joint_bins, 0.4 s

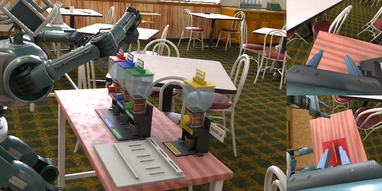R joints 120 13 -93 63 133 -81 -37, 504 40 330, 0 51 -86, 100 1 0, 30. L joints 114 77 -103 125 -115 66 55, 496 320 186, 71 1 -70, 1 -100 0, 69. Torso joints 244. Base. Camera -74 -1553 667, 39 87 -31, 92 -38 8

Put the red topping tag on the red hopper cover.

142 124 127 109 138 110 125 70 128 128 128 128 128 128 128 161 129 128 128 128
